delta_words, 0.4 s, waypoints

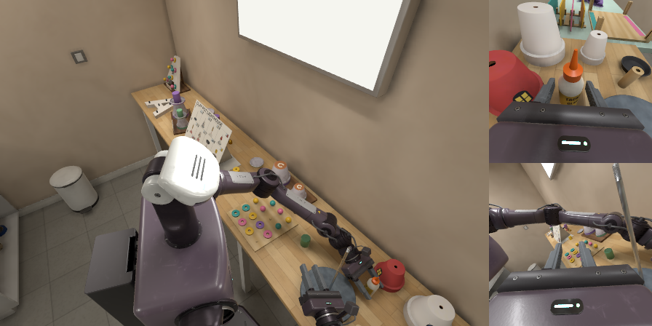R 167 759 343, -16 3 99, 90 42 13, 33. L 432 983 363, 49 49 -72, -83 0 -56, 60. Base. Camera 1034, -3 68 73, 100 4 0

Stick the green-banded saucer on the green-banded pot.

R away 1 tipaway 0 L left 28 up 94 away 93 tipaway 3 ccw 13 tipleft 4 open 18 B500500500
